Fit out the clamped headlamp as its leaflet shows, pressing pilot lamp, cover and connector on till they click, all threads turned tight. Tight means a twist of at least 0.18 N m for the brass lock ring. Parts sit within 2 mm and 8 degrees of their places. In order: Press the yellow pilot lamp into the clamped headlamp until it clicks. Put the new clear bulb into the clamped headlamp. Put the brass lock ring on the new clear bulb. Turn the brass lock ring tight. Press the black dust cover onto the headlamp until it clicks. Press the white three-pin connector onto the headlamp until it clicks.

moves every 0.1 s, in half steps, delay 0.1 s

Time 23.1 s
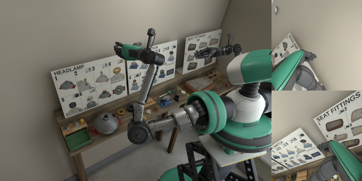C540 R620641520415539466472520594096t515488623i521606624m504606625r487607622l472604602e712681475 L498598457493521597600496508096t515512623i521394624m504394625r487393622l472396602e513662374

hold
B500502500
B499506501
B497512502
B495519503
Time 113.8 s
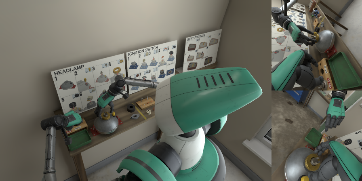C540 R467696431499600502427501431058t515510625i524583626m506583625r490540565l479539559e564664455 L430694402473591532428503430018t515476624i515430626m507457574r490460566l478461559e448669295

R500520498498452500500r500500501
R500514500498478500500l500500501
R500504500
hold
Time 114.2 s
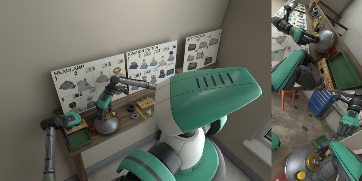C540 R467699431499600500445499417058t515510625i524583626m506583625r490540566l479539559e560665453 L429694402473591532428503430018t515476624i515430626m507457574r490460566l478461559e448669295

hold
R502500500500504500500t500502500i500498500m500498500e504494506
R502500500500510500500t500505500i500495500m500495500
R500500500500516500500m500495500
R500500498500520500500t500504500i500495500m500495500
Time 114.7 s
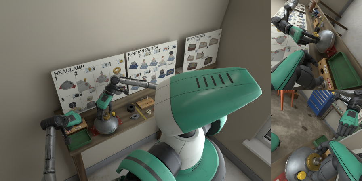C540 R467699431499600500441499419052t515513625i524580626m506580625r490540566l479539560e561665454 L429694402473591532428503430018t515476624i515430626m507457574r490460566l478461559e448670295

R500500500500534500500t500504500i500495500m500500499
R502500500500548500500t500501500i500499500m500499500
R502500500500568500500t501510499i499496499m500495499r500500498l500500499
R500500500500584500500t502519497i499491499m499490498r500500497l501500497
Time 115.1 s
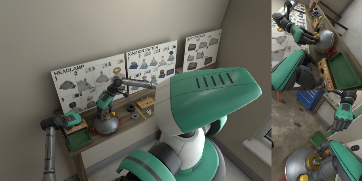C540 R467699431499600500422500438049t515514625i524578626m507579625r490540566l479539560e567665456 L429694402473591532428503430018t515476624i515430626m507457574r490460566l478461559e448669295

R500500500500592500500t502524495i498488498m499487497
R500500500500594500500r500500497l501501497
R500500500500594500500t502525495i498486498m500486497r500500497l501500497
R500500500500594500500t502524495
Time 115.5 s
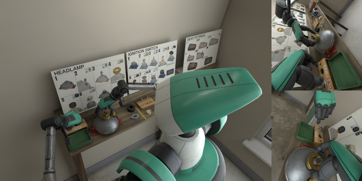C540 R467699431500600500400500496046t515517624i524577625m506578625r490540563l479539556e571665457 L430694402473591532428503430018t515476624i515430626m507457574r490460566l478461559e448670295

R500500500500594500500r500500497l500500498e463504487
R500500502500590500500l500500498
R500498502500578500500
R500498502500562500500t507524494r500501497l500501498
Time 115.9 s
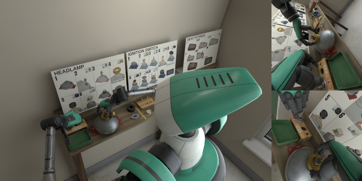C540 R467699430499600500416499555045t510517624i525576626m506578625r490540560l479539554e563667454 L429694402473591532428503430018t515476624i515430626m507457574r490460566l478461559e448669295

R500500502500494500500t510524495m499486496
R502500502t513525495
R504498502500482500500
Ri497487497r500501499l500501499
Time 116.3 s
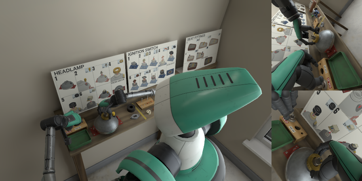C540 R467699430499600500418499558045t513516624i525576626m506576625r490541557l479540552e563667454 L429694402473591532428503431018t515476624i515430626m507457574r490460566l478461559e448669295

hold
hold
R502500500500508500500t508526494r499501499l500501500
R502500500500516500500
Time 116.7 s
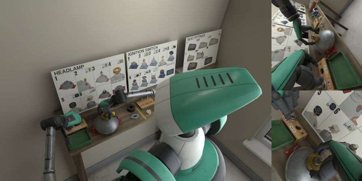C540 R467699430499600500418499558045t513516624i525576625m506577625r490542556l478541551e563667454 L429694402473591532428503430018t515476624i515430626m507457574r490460566l478461559e448669295

R500500500500520500500
R502498500500520500500t510526494
R502498500500516500500
Rt513525494
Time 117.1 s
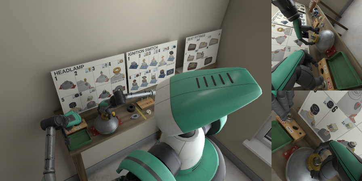C540 R467699430499600500425499566045t510517624i526576625m506578625r489543556l478542551e561668453 L429694402473591532428503430018t515476624i515430626m507457574r490460566l478461559e448669295

hold
Rt514526494i496487497
hold
R502498502t509516498i497492499m500491498
R502496502t501503500i500499500m500498500
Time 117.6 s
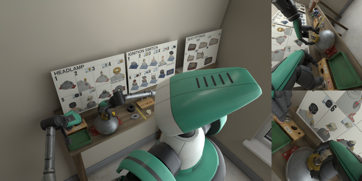C540 R466699430499600500426499567045t512516624i525576625m506578625r489543556l478542551e561668453 L429694402473591532428503430018t515476624i515430626m507457574r490460566l478461559e448669295

Rt499499500i500501500m500501500
Rt499499500i500501500m500502500
R500492500t500499500i500501500m500502500
R500478498502496500500t500498500i500502500m500503500
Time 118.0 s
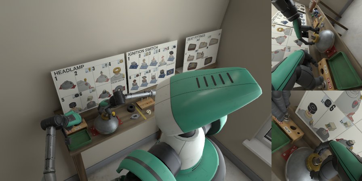C540 R467699431499600500427499568050t511514624i526578626m507580626r489543556l478542551e560668453 L430694402473591532428503430018t515476624i515430626m507457574r490460566l478461559e448669295

R504460502506490498500t501493500i500507500m500507500r500499502l500499502
R513444509512480495500t503488500i499512500m500512500r500499504l500499503e509464517
R530446526518470495500t503490500m500509500r501497505l501498506
R554470546521460492500t503495500i498506500m500504500r500499506l501499503
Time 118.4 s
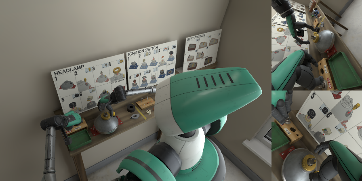C540 R469689433501600507419496558070t513504624i525589626m507590626r490541560l478541554e562662455 L429694402473591532428503430018t515476624i515430626m507457574r490460566l478461559e448669295

R576496564521454490500r500500504l501498504
R584508571523452490500i499500500r500501503l501499503
R582512571523454492500r500500502
R580522568523454492500r500500502l500500502
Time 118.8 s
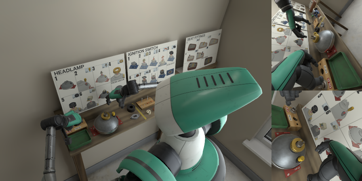C540 R483689445502597522406495532072t515503624i524591626m507590626r490541564l479539558e579660460 L430694402473591532428503430018t515476624i515430626m507457574r490460566l478461559e448669295

R576538564521458492500l500500501
R569558559517466493500r500500501
R560568551514472495500
R550566542512478495500
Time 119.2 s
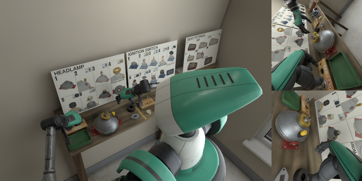C540 R499700459499593537400497503072t515503624i524590626m507590626r490541566l479539559e607656459 L430694402473591532428503430018t515476624i515430626m507457574r490460566l478461559e448669295

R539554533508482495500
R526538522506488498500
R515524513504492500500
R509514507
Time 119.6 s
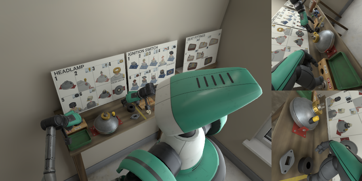C540 R505708464497591542400499493072t515503624i524590626m507590626r490541566l479539559e614655457 L430694402473591532428503430018t515476624i515430626m507457574r490460566l478461559e448669295

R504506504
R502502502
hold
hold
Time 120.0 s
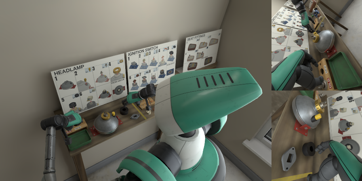C540 R505709465496591542400499493072t515503624i524590626m507590626r490541566l479539559e615655456 L430694402473591532428503430018t515476624i515430626m507457574r490460566l478461559e448669295

R477500492500492500500
R457502486502484500500e461510511
R444508483502478500500
R447514486500480500500
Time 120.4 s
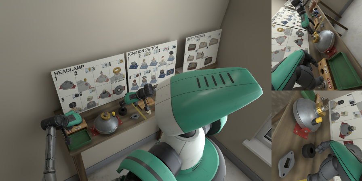C540 R498710463493590542401500484072t515503624i524590626m507590626r490541566l479539559e609656458 L430694402473591532428503430018t515476624i515430626m507457574r490460566l478461559e448669295

R465526489500488500500
R483532493
R496532496
R500526500
